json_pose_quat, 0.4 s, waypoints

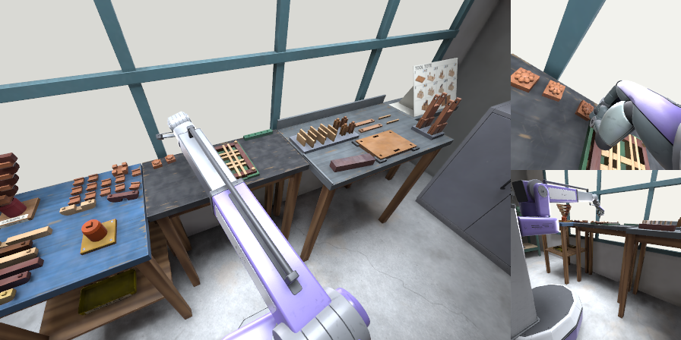R 862 106 896, 1 -2 -100, 99 -16 1, 0, tips 22 45 80, 18 50 119, 6 36 87, -8 31 78, -19 32 71. Base. Camera 32 138 1487, 67 -30 -68, -41 -91 0
{"arm": {"position": [0.862, 0.106, 0.896], "rotation": [0.012, 0.761, 0.649, -0.004], "gripper": 0.000, "thumb": [0.022, 0.045, 0.080], "index": [0.018, 0.050, 0.119], "middle": [0.006, 0.036, 0.087], "ring": [-0.008, 0.031, 0.078], "little": [-0.019, 0.032, 0.071]}, "base": [0.000, 0.000, 0.000]}

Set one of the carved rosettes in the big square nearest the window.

{"arm": {"position": [0.866, 0.106, 0.896], "rotation": [0.001, 0.735, 0.678, 0.001], "thumb": [0.021, 0.045, 0.080], "index": [0.018, 0.050, 0.120], "little": [-0.019, 0.033, 0.071]}}
